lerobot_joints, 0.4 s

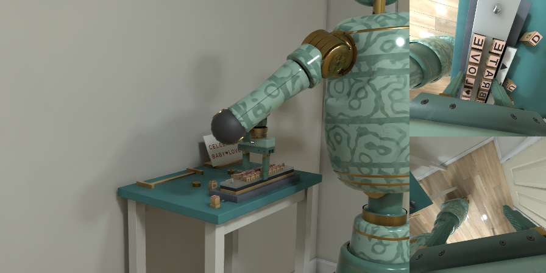R joints 41 88 -9 115 161 -150 89, 339 -458 342, 0 0 -100, 0 -100 0, 110. L joints 33 51 -55 129 91 -119 25, 323 220 50, 0 0 -100, 98 20 0, 60. Torso joints 349. Base. Camera -787 1314 438, 77 -62 -17, -62 -78 1
{"right_j1.pos": 40.9, "right_j2.pos": 87.9, "right_j3.pos": -9.3, "right_j4.pos": 114.9, "right_j5.pos": 161.2, "right_j6.pos": -150.0, "right_j7.pos": 89.2, "right_grip.pos": 100, "left_j1.pos": 33.2, "left_j2.pos": 50.6, "left_j3.pos": -54.6, "left_j4.pos": 128.7, "left_j5.pos": 90.9, "left_j6.pos": -119.2, "left_j7.pos": 25.1, "left_grip.pos": 54, "t1.pos": 348.6, "forward.pos": 0.0, "left.pos": 0.0, "turn_left.pos": 0.0}

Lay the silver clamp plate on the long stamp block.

{"right_j1.pos": 40.9, "right_j2.pos": 87.9, "right_j3.pos": -9.3, "right_j4.pos": 114.9, "right_j5.pos": 161.2, "right_j6.pos": -150.0, "right_j7.pos": 89.2, "right_grip.pos": 100, "left_j1.pos": 33.2, "left_j2.pos": 50.5, "left_j3.pos": -54.7, "left_j4.pos": 128.4, "left_j5.pos": 90.7, "left_j6.pos": -119.1, "left_j7.pos": 25.0, "left_grip.pos": 67, "t1.pos": 348.6, "forward.pos": -0.1, "left.pos": 0.1, "turn_left.pos": 0.0}
